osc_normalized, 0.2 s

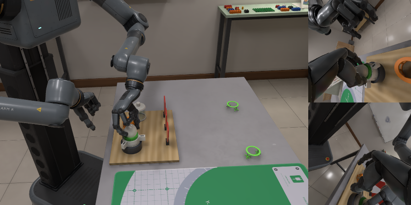R 330 -118 867, 27 22 -94, -53 85 5, 44, tips 17 5 123, 27 87 125, 6 44 75, -13 40 66. L 463 -89 844, 40 -20 -90, 36 93 -5, 39, tips 17 -18 124, 26 -74 124, 6 -73 125, -13 -41 62. Camera 888 -680 1426, -40 73 -55, 89 46 -4

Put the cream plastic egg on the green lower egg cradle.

[0.000, 0.000, 0.000, 0.000, 0.000, 0.000, 0.09, 0.000, 0.000, 0.000, 0.000, 0.000, 0.000, 0.000, 0.000, 0.000, 0.000, 0.000, 0.000, 0.000, 0.000, 0.000, 0.000, 0.000, 0.000, 0.19, -0.002, 0.037, 0.002, 0.000, -0.031, 0.006, 0.000, -0.013, 0.002, 0.000, 0.000, -0.009]
